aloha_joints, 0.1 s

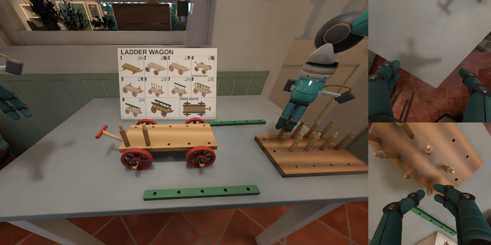R joints 90 67 -107 86 -79 55 79, 496 -343 818, 1 1 -100, -70 72 0, 18, tips 0 -18 145, 12 17 147, -12 16 146. L joints 73 83 -76 102 -88 72 -112, 439 379 881, 1 0 -100, -85 -53 0, 118, tips 0 69 145, 12 -67 147, -12 -67 147. Torso joints 480. Base. Head -3 36. Camera 196 -5 1051, 81 -4 -58, -5 -100 0
[1.271, 1.446, -1.335, 1.778, -1.544, 1.251, -1.961, 0.94, 0.000, 0.069, 0.145, 0.012, -0.067, 0.147, -0.012, -0.067, 0.147, 1.572, 1.163, -1.870, 1.498, -1.372, 0.966, 1.377, 0.14, 0.000, -0.018, 0.145, 0.012, 0.017, 0.147, -0.012, 0.016, 0.146, 0.480, 0.000, 0.000, 0.000, -0.051, 0.620]

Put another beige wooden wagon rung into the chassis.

[1.270, 1.445, -1.335, 1.778, -1.544, 1.251, -1.961, 0.94, 0.000, 0.068, 0.145, 0.012, -0.067, 0.147, -0.012, -0.067, 0.147, 1.550, 1.148, -1.871, 1.482, -1.380, 0.947, 1.377, 0.08, 0.000, -0.014, 0.145, 0.012, 0.013, 0.147, -0.012, 0.012, 0.147, 0.480, 0.000, 0.000, 0.000, -0.053, 0.619]
